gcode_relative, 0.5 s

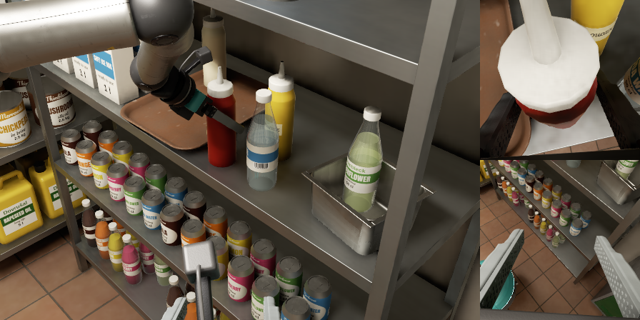R 399 -97 244, 2 82 -58, 100 0 3, 80. L 379 502 100, 58 42 -70, 60 -80 1, 71. Camera 421 -452 693, -1 81 -59, 100 1 0

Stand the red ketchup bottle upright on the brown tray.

T2 G91 G1 X0.2 Y0.1 Z0.4 A0.0 B0.0 C0.0 S65.0
